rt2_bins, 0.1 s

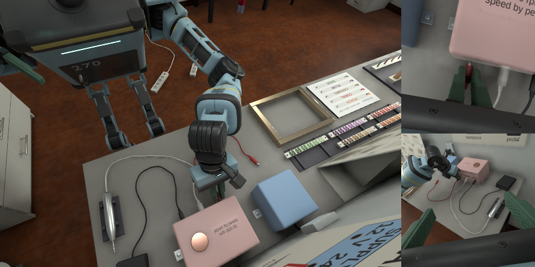R 432 -145 313, 67 58 -46, 64 -77 -3, 110. L 698 188 46, 40 1 -92, 1 -100 0, 10. Base. Camera 809 72 595, -48 24 -84, 41 91 2

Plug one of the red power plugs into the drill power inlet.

0 128 128 128 128 128 128 0 130 128 128 127 128 130 255 128 128 128
